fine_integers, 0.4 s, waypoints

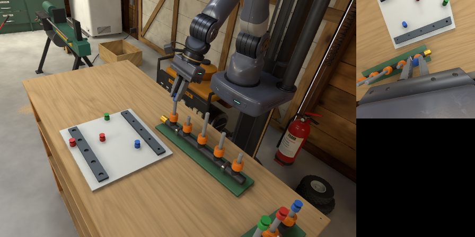R 488 61 154, 34 -2 -94, -4 -100 1, 18. Base. Camera 928 588 577, -53 -60 -60, -79 60 10
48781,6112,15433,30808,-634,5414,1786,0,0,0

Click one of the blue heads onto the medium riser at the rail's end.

48782,6091,13411,30808,-634,5343,10,3,4,0
